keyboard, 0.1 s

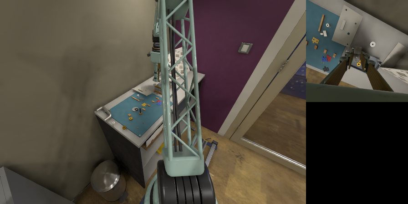R 34 500 950, -1 100 -1, 34 2 94, 29. Head -53 39. Camera 618, 0 63 77, 100 0 0

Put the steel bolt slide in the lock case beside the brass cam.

> d20 f4 w18 e4 x8
